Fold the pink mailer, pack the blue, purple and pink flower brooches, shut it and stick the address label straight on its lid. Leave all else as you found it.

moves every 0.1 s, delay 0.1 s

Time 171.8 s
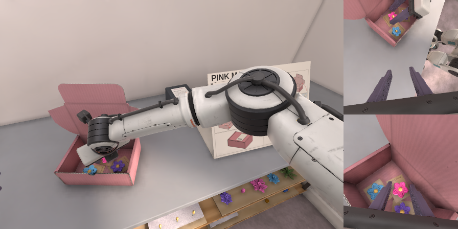C541 R441622335467586539576500565052e533537300 L400590295524597497570480431052e365556231

L510499512502509498500e501495513
L509499512501508499500e501494514
L508498512501508499500e501493513
L508497511502509499500e501492512
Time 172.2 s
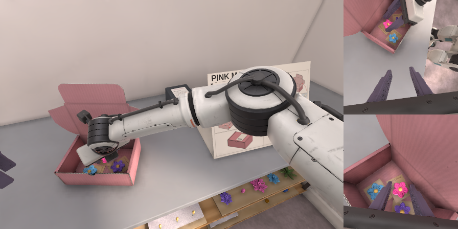C541 R441622335467586539576500565052e533537300 L404590300526596495560480422052e366554237

L507497511502509499500e501490512
L505497511502508500500e501489511
L503496511502507501500e501489510
L502495510501507501500e501487510
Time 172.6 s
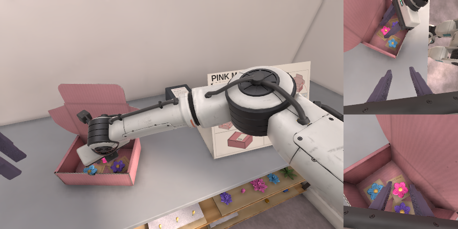C541 R441622335467586539576500565052e533537300 L407588306525597494548482414052e366550243

L501494510501507502500e501485510
L499494510502507502500e501486508
L497494509502506503500e501486507
L496494508501505503500e501485507
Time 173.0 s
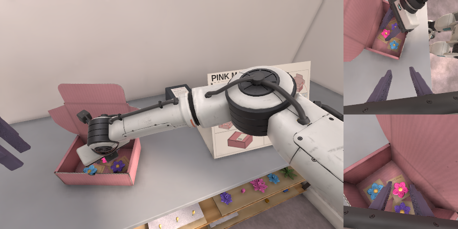C541 R441622335467586539576500565052e533537300 L406586309521598494540485410052e367543247

Re500500499 L494493508501505503500e501483505
L493492507501505503500e502483504
Re500499499 L491491506501504503500e501484502
L489492506502503504500e501483500
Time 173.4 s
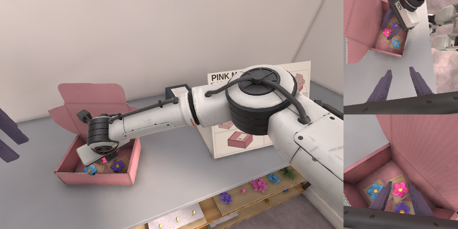C541 R441622335466586539576500565052e533536300 L403582312516598493534488407052e368536249

L488492505502502504500e501483499
L488491504501502504500e501485499
L487491504501502503500e501486498
L486491503501501503500e501486497
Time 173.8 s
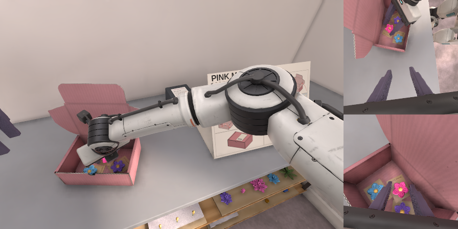C541 R441622335466586539576500565052e533536300 L397578315510599495532492405052e368529248

L486491502501501503500e501487496
L486491502502501503500e501487496
L486491501502500503500e501487496
L486492500501500503500e501489495
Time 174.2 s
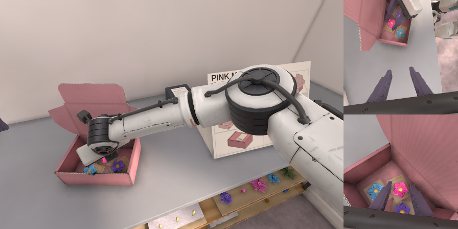C541 R441622335466586539576500565052e533536300 L391574315506600497531496405052e369523246

L487492500501500503500e501491496
L488493500501499503500e501490495
L488493499e501491495
L489494499501500502500e500494495
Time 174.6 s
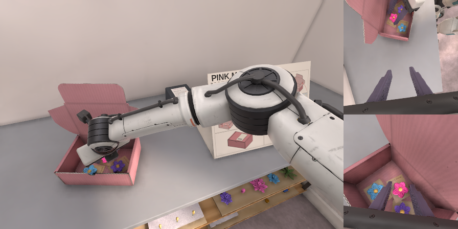C541 R441622335466586539576500565052e533536300 L385571315503600499532498405052e369519244

L490495499e500495496
L492495499501499501500e500495496
L493496499e501494497
L494497499500500501500
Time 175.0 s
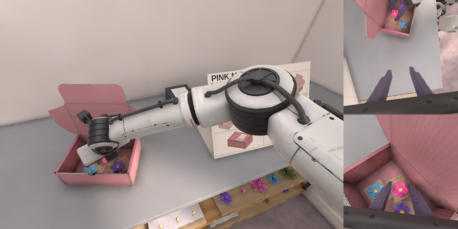C541 R441622335466586539576500565052e533536300 L382569315501600500533499406052e369517242

L496497499500500501500
L497498499
hold
L499500500
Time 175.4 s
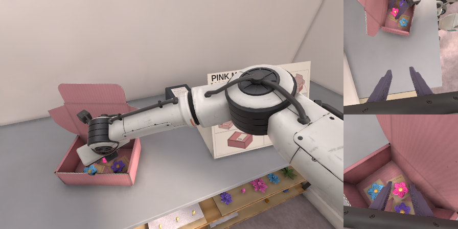C541 R441622335466586539576500565052e533536300 L381568314500600500533500406052e369517242

hold
hold
R500475500 L502493502500500500464
R500451499500499500500 L505488506500501500500
R505445496500497498500 L509490510500503501500
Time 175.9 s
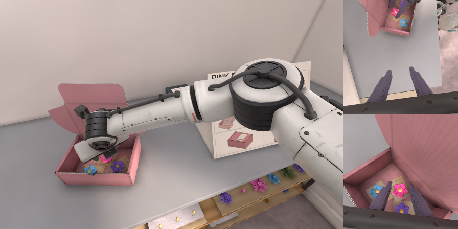C541 R442609335466586539575500566052e535531300 L382565316500600500532500405046e370515243

R511452492498495497500 L512497515499505501500
R521457485496491494500e523471501 L517504522499506500500e513488520
R532460479495487492500e529471500 L521508526500507499500e515488524
R538460478495483490500 L522508527500508500500
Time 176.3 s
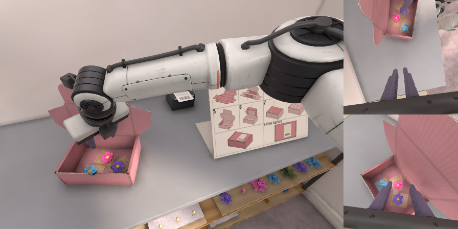C541 R453589328469591529563497577052e545518301 L390567326500600498522498402016e375510252

R541461482494481489500 L522506528499509500500
R541461492492480488500 L522504529499509500500
R541462503492479486500 L522502529500509500500
R538469516492478486500 L522501528500508500500
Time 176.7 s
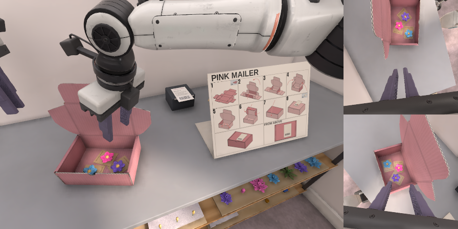C541 R468574325479597514540496592052e556512300 L398568337500600497510497401016e384508266

R532478526492479487500 L520500526500507500500
R523490532493482489500 L515501520500506500500
R514499534495485490500 L510503514500504500500
R509505533497487491500 L507505510500503500500
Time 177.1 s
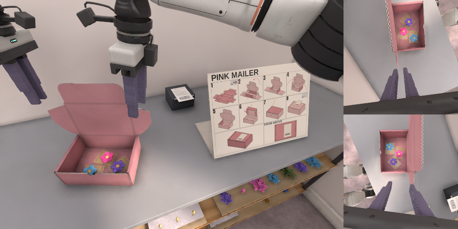C541 R479568340495600498510503599052e546514299 L406569347499600496501496400016e393508275

R504512528498490494500 L506509508e506501506
R501515521499494496500 L504512505500501500500e503502504
R500510511 Le501502501
R499503504501499499500 L500502500
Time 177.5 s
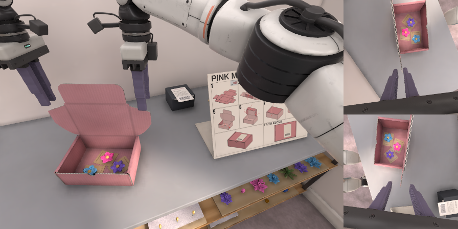C541 R480572347499600495502505600052e532519296 L407573348499600496499496400016e395509277

L500499500
hold
R500503501501501499464 L500502500
R499512500 L501511499501500499500
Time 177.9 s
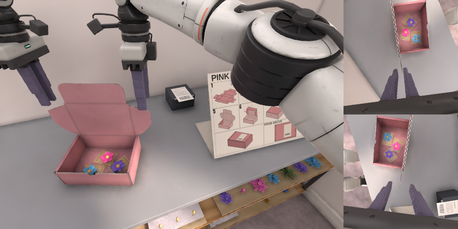C541 R480573347500600496502504600052e531519296 L407573348499600496499496400016e395510277

R497521498501500500500 L503520498502501499500
R497524498502500501500e516505509 L503524498502501500500
R498521498502503500500e513503505 L503522498502498500500
R498514497501512500500 L503515497501487500500
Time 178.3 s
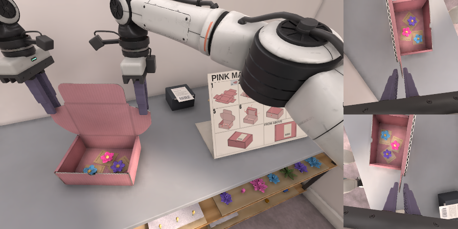C541 R479583346500600499506501600016e536522299 L409583347500600499502499400016e391513275

R498507496501523500500 L501507496500476500500
R499502496500533500500 L500502496500468500500
R499500495500538500500 L501500495500462500500
R498500493500540500500e504494500 L501499493500460500500
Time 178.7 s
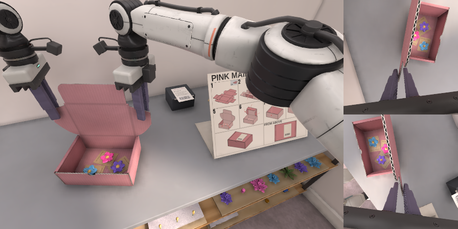C541 R478584344500600499547501588016e538522300 L409584346500600499544499410016e389513274

R497499491500541500500e504493500 L502500491500460500500
R495499489499541500500e501494499 L505500489500459500497e491504493
R493500489500541500500 L507499488500459500508
R490500489500540500500 L509500488499459500500
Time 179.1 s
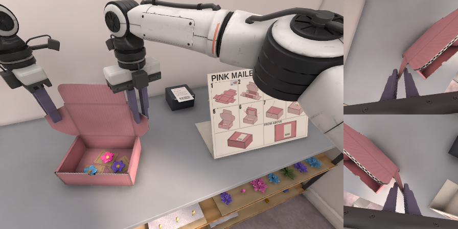C541 R476584339500600500593500538017e539519299 L411584340500600500591500459015e386513270

R489499489499540500500 L511499490499459500510
R487499492499541500500 L512500492499459500500
R486500494500541500500e487495494 L513500493500459500490
R486500496500541500500 L515500495500460500500
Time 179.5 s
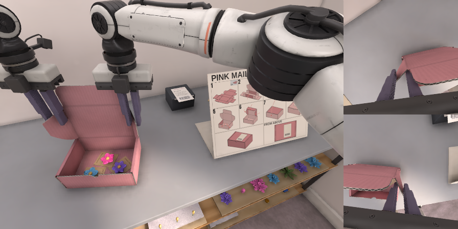C541 R471584336500600499599500485016e535518298 L416584337500600499599500512026e386511269

R487500498500533500500 L514500497500467500500
R494501499500504500500 L505500500500495499500
R502500500500476501500 L497500501500524499500
R506500501500464501500 L494500501500536500497
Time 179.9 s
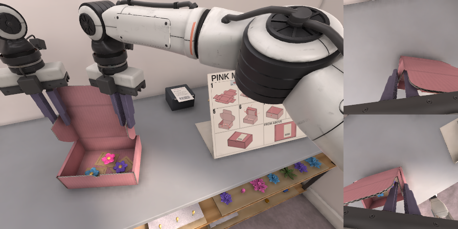C541 R469584336500600499598500482016e533519297 L418584337500600499599500515014e386512270

R507500501500462500500 L494500501500538500492
R508500501500462500500e508499503 L492500502500537499500
R509500501500463500500e511498503 L490500502500537499509
R511500503500463500500e512499503 L489500503500538500500
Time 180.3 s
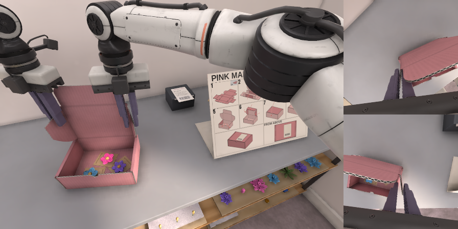C541 R472584336500600499595500531016e537519298 L415584337501600499594499465007e384515269

R510500502499467500500 L490500503500533500500
R506500502500482500500 L494500501500518500500
R502500500500495500500
hold
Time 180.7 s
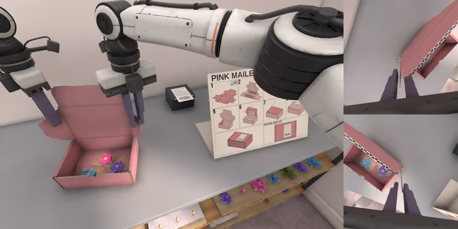C541 R475584337500600499581500559016e540519299 L412584338500600499579499438016e384516269

hold
R500501501500499500500 L500500500500501500500
R500502501500498500500
hold
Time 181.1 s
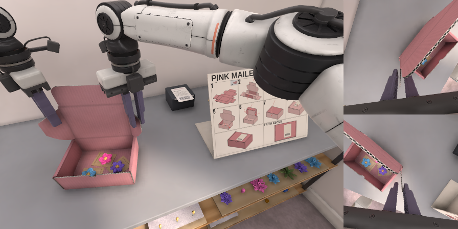C541 R475584337500600499580501560016e539519299 L412584338500600499578499438016e384516269

hold
hold
R508500495500486500532 L486501482500510501532
R516501490501473501500 L473501466501519501500
R517500492502471502500 L476500473502518498500
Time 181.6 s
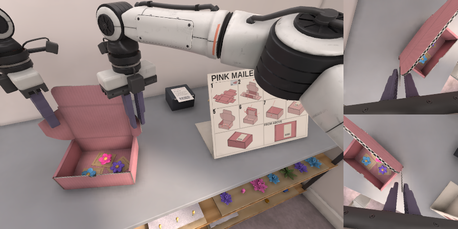C541 R478584335500600500566501575016e546519301 L406584331499600500568500427016e377518261

R514501498502473504500 L485501490503515495500
R512504508503476509500e534504505 L488503506504517491500
R511504516503477513500e539509504 L488504515505520487500
R510504521503476516500e539518504 L487504519506523485500
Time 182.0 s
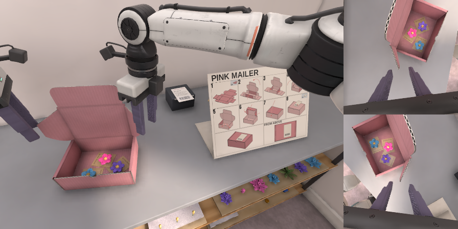C541 R483585337489599502537502593048e561521303 L401585330510599504550498413048e373523255

R510505523504475518500e538523503 L486505521506524483500
R509504521504477517500 L489504520506522484500
R506503517503481514500 L493503516506519488500
R499502512502487510500 L499502511505513492500
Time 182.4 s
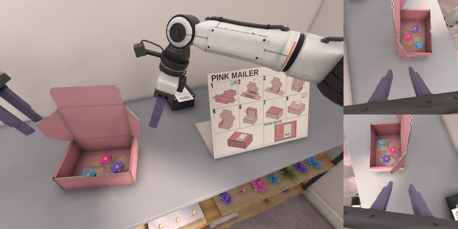C541 R487587346462593498499501600048e574531304 L395587339538593504515499401048e375527261

R492501507502493505500 L506501507502507496500
R483500501501497502500 L515500504501503499500
R477499498 L523500502e501495501
R473500493500500500500 L527500498500500500500
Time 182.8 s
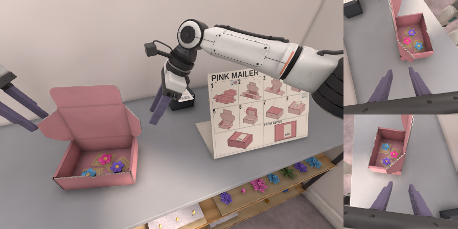C541 R482587348458591497492500600048e569533305 L400587341541591503508500400048e376528264

R471500490 L530500495
R471500491e480496500 L530500496
R472500495 L529500499
R470500497 L531500501
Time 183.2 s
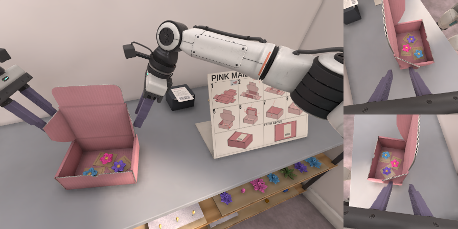C541 R470588345458591497491500600048e559533305 L413588340541591504508500400048e376527263

R468500496 L531500502
R479500497 L520500501
hold
R500500501
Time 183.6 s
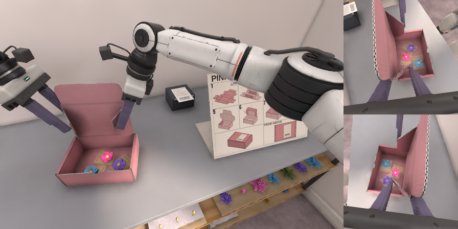C541 R460588343458591497492500600048e551533304 L423588340541591503508500400048e377527265

hold
R500500501500500500490 L500500500500500499461
R500500500500500500462
hold
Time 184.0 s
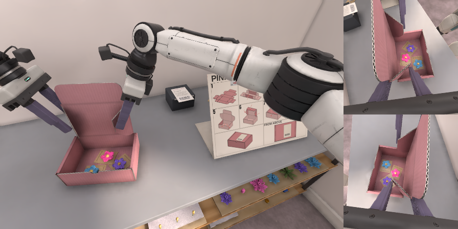C541 R460588344458591497491500600048e551533304 L423588340542591503508500400048e377527265

hold
L500500500
R500500501500500500497
hold
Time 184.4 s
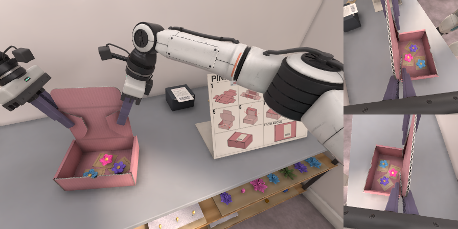C541 R460588343458591497491500600008e551533304 L423588340542591503508500400009e377527265

hold
L500500500
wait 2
R500500500500500500540 L500500500500500501540
R500500500500500500540 L500500500500500500540
R500500500500501500540 L500500500500500500540
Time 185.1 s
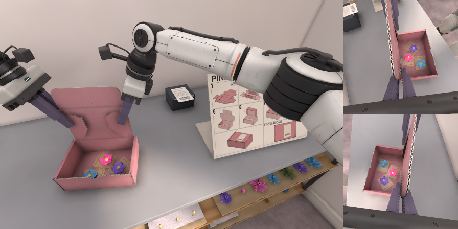C541 R460588344458591496491500600007e551533304 L423588340541591503508500400009e377527265

R500500500500501500540 L500500500500499500540
R500499500500500500522 L501500500500500500522
hold
L500500500500500500500
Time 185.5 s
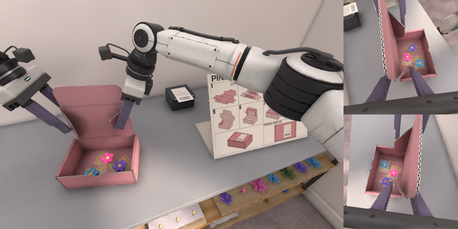C541 R460587343458591497492500600054e551533304 L423588340542591503508500400054e377527265

hold
hold
hold
R512494502501499500500 L491493499501499500500
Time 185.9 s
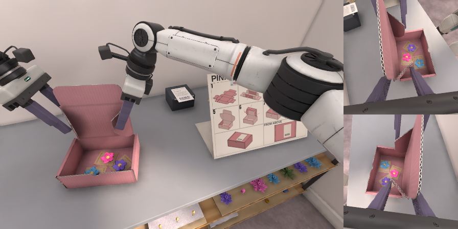C541 R460587343458591497492500600054e551533304 L423588340541591503508500400054e377527265

R527487505 L479486498
R542484505e538491501 L465484495500499500500e495495490
R546487502e543492499 L457486493e495495489
R531492500 L471492495
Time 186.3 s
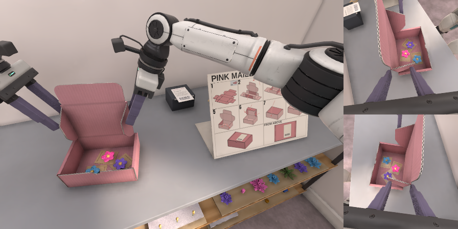C541 R476581345458591498491498600054e566530305 L409581338542591505509501400054e375525261

R510497499499499500500 L490498498
hold
hold
hold
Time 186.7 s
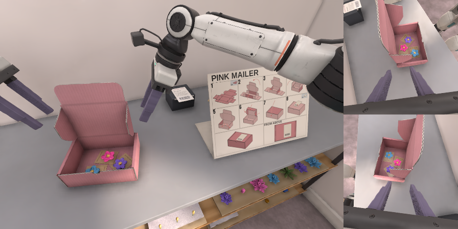C541 R479581345458591497490499600054e568530304 L406581338542591504509501400054e375525260

R502506480500500502460 L503474499499500507460
R504513459499500504460 L507449497498500514460
R505515452499500505460e536508494 L514441498498500517460e520464512
R502516455499500505500 L519448501498500517500
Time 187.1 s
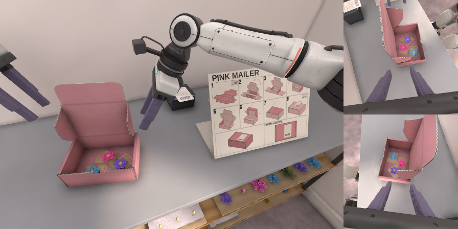C541 R480584334454589496490499600046e579532303 L408566337529596503509500400054e379515263

R497521464499500503465 L529463508498500515460
R491525474499499502500 L543478514498500513469
R483532485 L552488518499500512500e546479530
R479535493 L551493519499500510500e549483528
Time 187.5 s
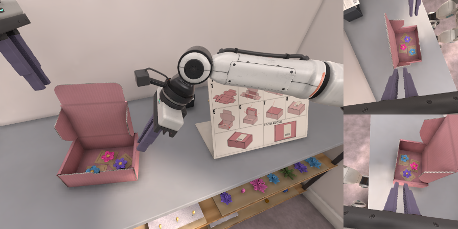C541 R477594319450587496490499600000e582538303 L424552341507600500509499400006e397504275

R486523498499500500500 L532496512500500506500
R495508499
hold
L499500500
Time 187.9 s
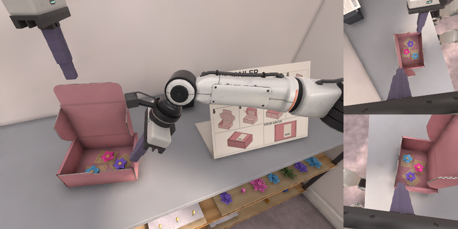C541 R472602318450587495490500599000e578541303 L435551345499600500510500400000e405502280

hold
hold
hold
R500506502 L499505501
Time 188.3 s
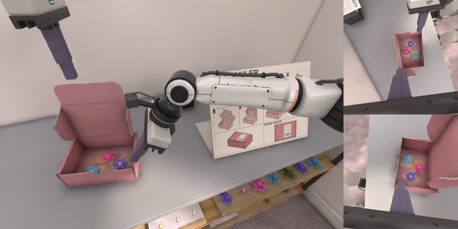C541 R472602318450587495490500599000e579541303 L435550346499600500509500400000e405502280

R500513504 L499510502
R500516504 L498512502500499499500
R500515503 L498510501
R500509502e500500500 L499508499
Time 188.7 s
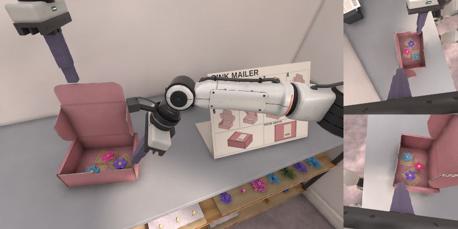C541 R472607320450586495490500599000e578544303 L434555346500600500510500401000e403504280

Re500499500 L501506496
R501507501500500499500 L501505491
L501505485
L502508481499500500500
